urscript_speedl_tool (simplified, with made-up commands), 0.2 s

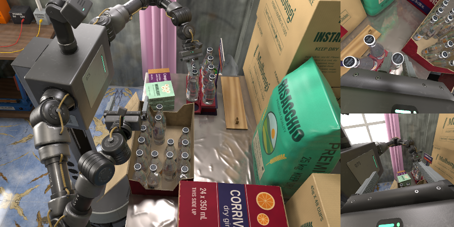R -131 727 649, 9 7 99, 99 -11 -8, 110. L 140 990 1076, 24 77 -59, -92 -1 -39, 29. Base. Camera 1279, 1 78 63, 100 -1 0

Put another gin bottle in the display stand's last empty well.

right: speedl(in_tool([0.000, 0.000, 0.000, 0.00, 0.00, 0.00]), a=5)
right: rq_move(0)
left: speedl(in_tool([-0.102, -0.029, 0.138, 0.00, 0.00, 0.00]), a=5)
left: rq_move(254)
set_base([0.000, 0.000, 0.00])
